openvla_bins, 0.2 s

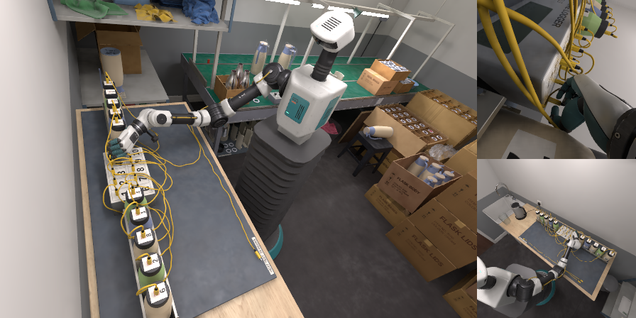R -524 -26 961, -93 35 -7, 31 70 -65, 7, tips 17 31 107, 18 62 107, 6 43 74, -10 40 65, -22 40 57. Base. Camera 870, 21 -70 -68

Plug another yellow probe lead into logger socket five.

127 133 132 128 128 128 24 128 128 128 128 128 128 128 128 128 128 128 128 128 128 129 128 128 128
